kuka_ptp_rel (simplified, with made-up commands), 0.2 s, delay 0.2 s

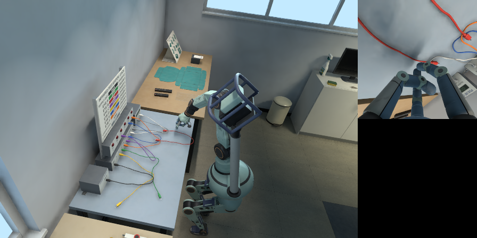R joints 48 0 127 48 38 -87, 327 -244 57, 40 3 -92, 92 6 40, 13, tips 0 27 104, 7 3 146, -8 4 146. Torso joints 104. Base. Camera 212 1174 1236, 6 -79 -61, -98 -16 10

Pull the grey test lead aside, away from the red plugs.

GRIP(29.8)
SET_index({index_x 6.8, index_y 4.1, index_z 0.8})
SET_middle({middle_x -5.9, middle_y 4.2, middle_z 0.8})
